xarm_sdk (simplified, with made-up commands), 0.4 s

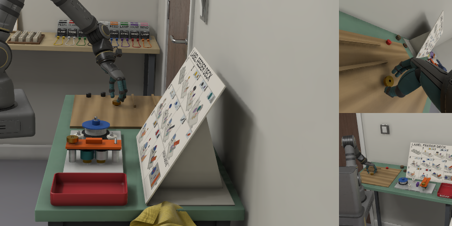R 448 -24 37, 0 0 -100, 26 -96 0, 38, tips 13 14 104, 20 64 105, 5 64 105. Base. Camera -42 -1750 541, 35 89 -29, 93 -35 5
arm.set_servo_cartesian([448.0, -23.8, 37.2, -179.8, 0.1, 15.2])
arm.set_gripper_position(396)
arm.move_thumb(12.5, 14.1, 104.2)
arm.move_index(19.7, 64.2, 105.4)
arm.move_middle(4.9, 64.3, 105.5)
base.move(0.0, 0.0, 0.0)

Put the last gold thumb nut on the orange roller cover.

arm.set_servo_cartesian([448.8, -23.3, 25.4, -179.9, 0.1, 15.3])
arm.set_gripper_position(258)
arm.move_thumb(12.6, 19.7, 104.2)
arm.move_index(19.7, 56.2, 105.4)
arm.move_middle(5.1, 56.4, 105.5)
base.move(0.0, -0.1, 0.0)
